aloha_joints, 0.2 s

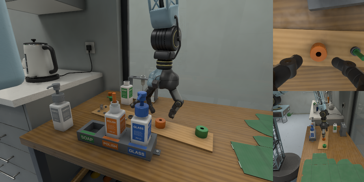R joints 8 51 -4 112 11 17 -101, 640 -115 83, 1 0 -100, 18 98 0, 58, tips 0 -44 176, 30 119 162, 0 37 178, -30 120 161. Torso joints 644. Base. Camera 130 -193 339, 89 33 -32, 35 -94 0
[0.139, 0.885, -0.070, 1.961, 0.193, 0.297, -1.763, 0.38, 0.000, -0.044, 0.176, 0.030, 0.119, 0.162, 0.000, 0.037, 0.178, -0.030, 0.120, 0.161, 0.644, 0.000, 0.000, 0.000]

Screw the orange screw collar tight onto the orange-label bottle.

[0.139, 0.886, -0.070, 1.960, 0.193, 0.296, -1.762, 0.37, 0.000, -0.043, 0.176, 0.030, 0.124, 0.157, 0.000, 0.035, 0.177, -0.030, 0.124, 0.157, 0.644, 0.000, 0.000, 0.000]
